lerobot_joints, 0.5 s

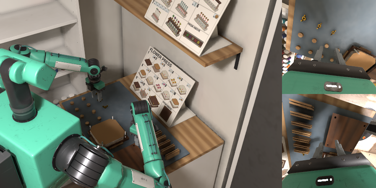R joints 35 20 -42 105 41 -115 -43, 536 -119 121, 0 0 -100, -100 -6 0, 40. L joints 82 41 -103 82 86 -71 37, 658 274 113, 0 0 -100, -11 -99 0, 40. Torso joints 770. Base. Camera -385 -789 1366, 62 45 -64, 59 -81 0
{"right_j1.pos": 35.2, "right_j2.pos": 20.0, "right_j3.pos": -42.2, "right_j4.pos": 104.5, "right_j5.pos": 40.8, "right_j6.pos": -114.8, "right_j7.pos": -43.4, "right_grip.pos": 37, "left_j1.pos": 82.4, "left_j2.pos": 40.8, "left_j3.pos": -103.2, "left_j4.pos": 82.4, "left_j5.pos": 86.3, "left_j6.pos": -70.9, "left_j7.pos": 36.7, "left_grip.pos": 36, "t1.pos": 770.4, "forward.pos": 0.0, "left.pos": 0.0, "turn_left.pos": 0.0}

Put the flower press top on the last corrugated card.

{"right_j1.pos": 32.9, "right_j2.pos": 38.3, "right_j3.pos": -51.1, "right_j4.pos": 119.4, "right_j5.pos": 50.9, "right_j6.pos": -105.5, "right_j7.pos": -15.3, "right_grip.pos": 37, "left_j1.pos": 82.9, "left_j2.pos": 35.1, "left_j3.pos": -105.3, "left_j4.pos": 93.5, "left_j5.pos": 82.3, "left_j6.pos": -70.8, "left_j7.pos": 18.4, "left_grip.pos": 36, "t1.pos": 770.4, "forward.pos": 0.0, "left.pos": 0.0, "turn_left.pos": 0.0}
